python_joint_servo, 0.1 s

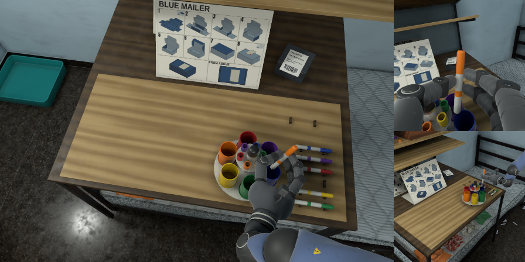R joints 106 41 -137 126 -22 -84 -109, 827 -251 1036, 95 -17 -25, -23 -95 -21, 9, tips 0 -16 176, 15 15 178, -15 15 178. Torso joints 737. Base. Camera 491 -112 1797, 43 13 -90, 26 -97 -1
arm.servo_j([1.856, 0.720, -2.385, 2.202, -0.391, -1.475, -1.910])
arm.gripper.move(0.009)
arm.move_thumb(0.000, -0.016, 0.176)
arm.move_index(0.015, 0.015, 0.178)
arm.move_middle(-0.015, 0.015, 0.178)
torso.move(0.737)
base.move(0.000, 0.000, 0.000)

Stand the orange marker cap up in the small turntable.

arm.servo_j([1.761, 0.599, -2.360, 2.176, -0.408, -1.730, -1.978])
arm.gripper.move(0.000)
arm.move_thumb(0.000, -0.010, 0.174)
arm.move_index(0.015, 0.010, 0.176)
arm.move_middle(-0.015, 0.009, 0.176)
